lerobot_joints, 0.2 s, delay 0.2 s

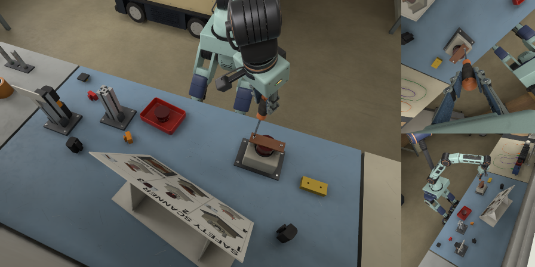R joints -11 35 13 64 10 95 -125, 496 238 1102, -30 19 -93, -54 -84 0, 32. Torso joints 324. Base. Camera 922 234 1573, -49 -20 -84, -37 93 0
{"j1.pos": -10.8, "j2.pos": 34.6, "j3.pos": 13.4, "j4.pos": 63.8, "j5.pos": 9.7, "j6.pos": 94.6, "j7.pos": -124.9, "grip.pos": 23, "t1.pos": 323.6, "forward.pos": 0.0, "left.pos": 0.0, "turn_left.pos": 0.0}

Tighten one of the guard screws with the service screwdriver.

{"j1.pos": -10.8, "j2.pos": 34.7, "j3.pos": 13.6, "j4.pos": 62.9, "j5.pos": 10.0, "j6.pos": 95.7, "j7.pos": -124.5, "grip.pos": 0, "t1.pos": 323.2, "forward.pos": 0.1, "left.pos": 0.0, "turn_left.pos": 0.0}
